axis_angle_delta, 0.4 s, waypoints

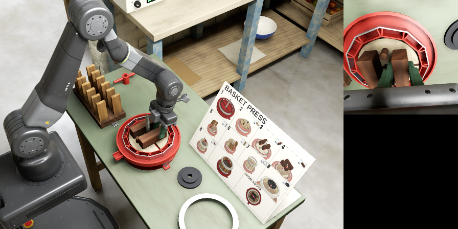R 480 -117 106, -20 1 -98, 0 -100 -1, 29. Base. Camera -5 -865 1210, 39 54 -75, 82 -58 1

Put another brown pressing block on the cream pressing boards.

position: 0.0 0.0 -0.5; rotation: -0.12 0.84 0.54 0.2; gripper: 4.4
base: 0.0 0.0 0.0
